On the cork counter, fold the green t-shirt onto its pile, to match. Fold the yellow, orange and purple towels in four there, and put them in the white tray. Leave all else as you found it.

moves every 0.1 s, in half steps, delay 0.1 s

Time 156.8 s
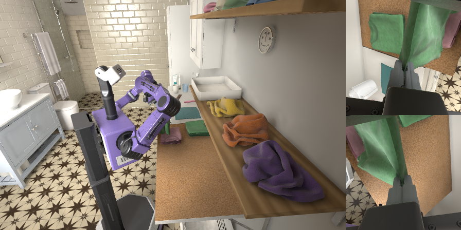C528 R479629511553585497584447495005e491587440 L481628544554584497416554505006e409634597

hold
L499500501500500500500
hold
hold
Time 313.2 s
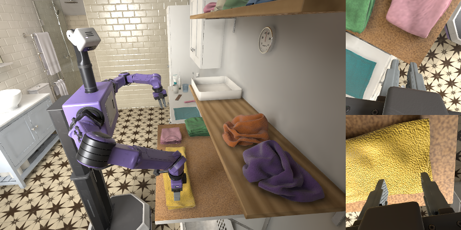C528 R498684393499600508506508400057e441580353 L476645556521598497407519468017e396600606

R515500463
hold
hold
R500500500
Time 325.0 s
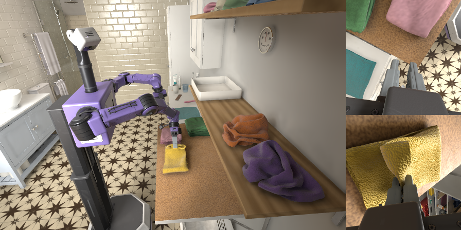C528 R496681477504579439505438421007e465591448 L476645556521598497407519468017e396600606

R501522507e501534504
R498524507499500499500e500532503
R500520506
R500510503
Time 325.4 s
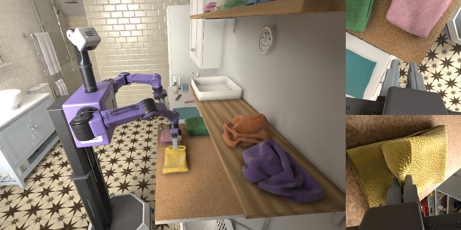C528 R496685478504579438505438422007e465596448 L476645556521598497407519468017e396600606

hold
hold
R500500500500500500529
hold
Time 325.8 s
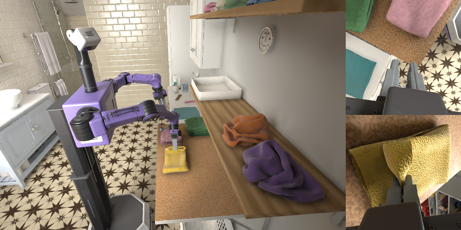C528 R496686479504578438505438422007e464597448 L476645556521598497407519468017e396600606

hold
hold
hold
hold
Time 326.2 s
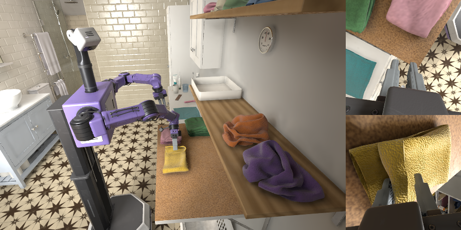C528 R496686479504578438505438422036e464597448 L476645556521598497407519468017e396600606

hold
hold
hold
hold
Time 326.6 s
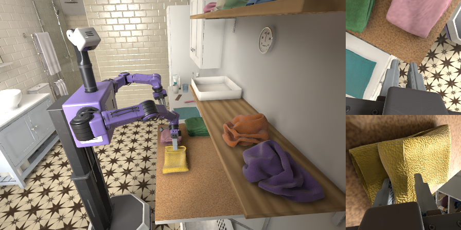C528 R496686479504578438505438422036e464597448 L476645556521598497407519468017e396600606

hold
hold
hold
hold
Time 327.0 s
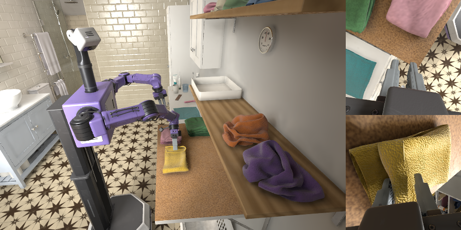C528 R496686479504578438505438422036e464597449 L476645556521598497407519468017e396600606

R500482508504500502500e505492490
R498464518510498502500e512484478
R497442527517498501500e514460468
R496430525524500500500e518444457
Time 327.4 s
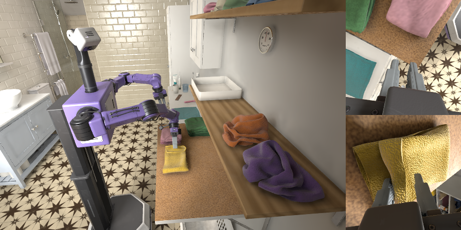C528 R496682481504581441506441420036e465596447 L476645556521598497407519468017e396600606

R498426515531500502500e517426441
R497426503535500503500e518422424
R496430493538500503500
R495432483535500503500
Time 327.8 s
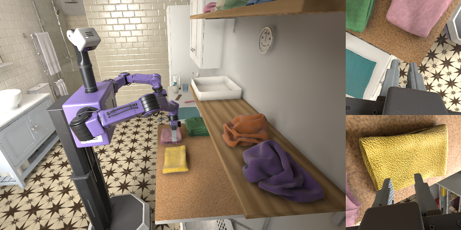C528 R496668483504591460507460409036e469581433 L476645557521598497407519468017e396600606

R496440460530498503500
R496448436522494504500e502458383
R496454420520492504500e497470374
R496456415518490505500e490480372
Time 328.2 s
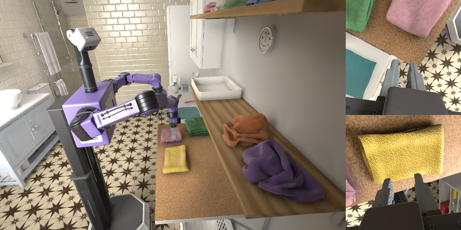C528 R495658474503597475510475404036e470573413 L476645557521598497407519468017e396600606

R496458412518490505500e480484376
R495458413517490504500e471488378
R495458413517490504500e464494382
R495456413515490505500e458502384
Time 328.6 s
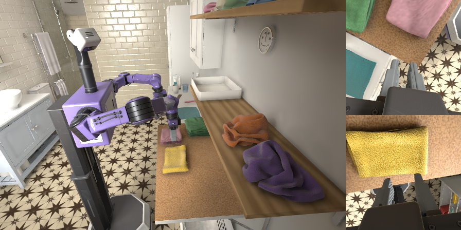C528 R494651461503599486516485402036e467570396 L476645556521598497407519468017e396601606

R495456413515492505500e451508388
R496458415515492505500e446514395
R497464428514492504500
R497472443511494503500
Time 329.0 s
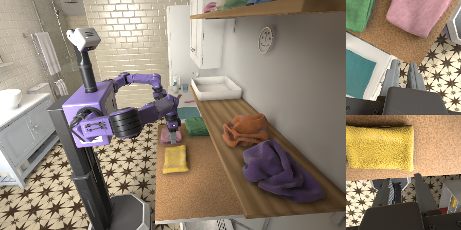C528 R494643446501600496522496402036e459571376 L476645556521598497407519468017e396600606

R498484464506496503500
hold
hold
hold
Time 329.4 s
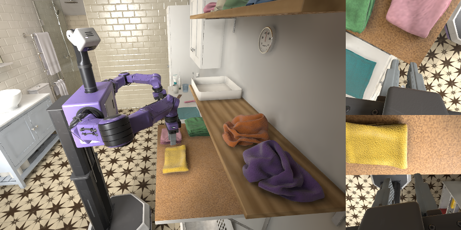C528 R493640440500600500524500403036e453573367 L476645556521598497407519468017e396600606

R500500500
B500500499
B500500490
B500500473
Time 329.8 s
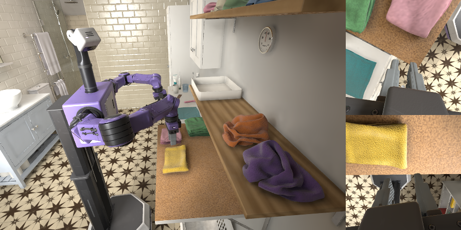C528 R493640439500600500523500403036e452573367 L476645556521598497407519469017e397600606

R500500497 L501500499 B500500454
B500500441
L502498493 B500500436
R499500496 B500500440
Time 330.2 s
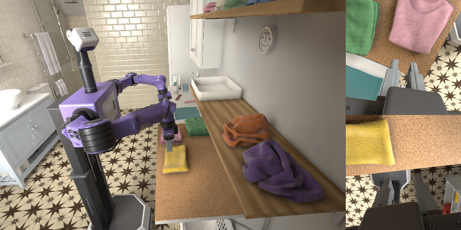C528 R488640424500600500511500401036e441573359 L486645542520598494404519481017e411600603

B500500452
B500500471
R500498506
R501500507 L498502507
